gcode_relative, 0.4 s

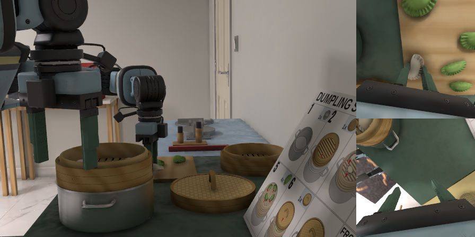R 497 -251 196, 0 1 -100, 96 -29 0, 81. L 489 262 44, 0 0 -100, 5 100 0, 30. Base. Camera 760 -767 335, -18 97 -15, 98 18 -2

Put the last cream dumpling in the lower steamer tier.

T2 G91 G1 X-7.0 Y-31.1 Z73.8 A2.0 B-0.4 C4.3 S29.6
